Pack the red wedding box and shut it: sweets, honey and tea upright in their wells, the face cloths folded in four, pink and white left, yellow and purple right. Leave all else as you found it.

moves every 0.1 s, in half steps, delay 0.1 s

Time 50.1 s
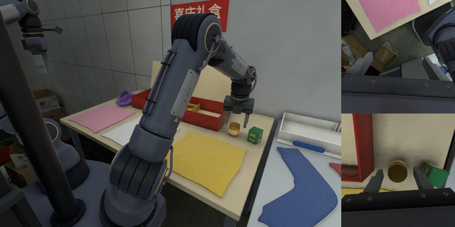C525 R571595416507599514591500458065e518502359 L370533433500600500543500410110e354497360

R499516498
R500506500
hold
hold
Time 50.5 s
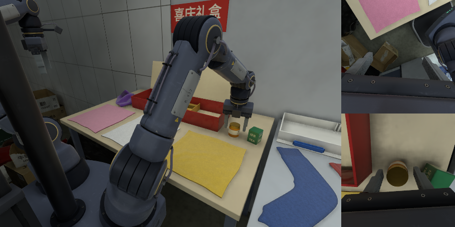C525 R571598416507599514591500458065e518502360 L370533433500600500543500410110e354497360

R499498498
R499498498500500500467
hold
hold
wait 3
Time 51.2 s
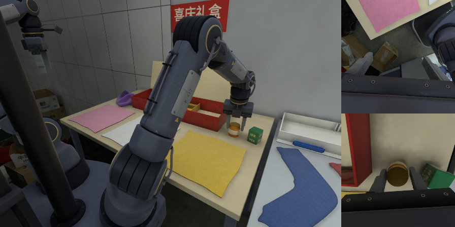C525 R571598416507599514591500458045e518502360 L370533433500600500543500410110e354497360

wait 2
R499488498
R499474498
R499452498
R501436497
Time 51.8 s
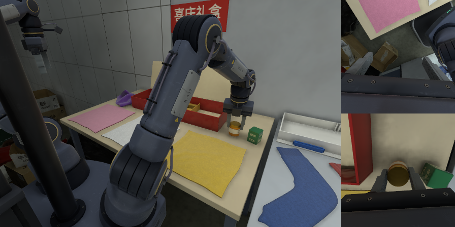C525 R571594416507599514591500458044e517501358 L370533433500600500543500410110e354497360

R501424497
R498418501
R488424508500498500500
R473434519500494500500
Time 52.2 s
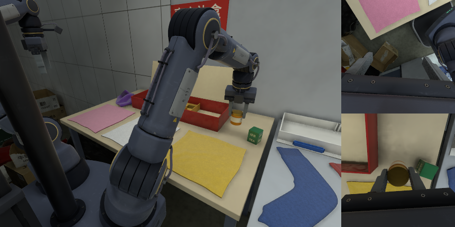C525 R571578416507599514591500458044e515498354 L370533433500600500543500410110e354497360

R453456537500488500500
R437478550500484500500
R427490557500482500500e477498522
R423496562503480501500e475500527
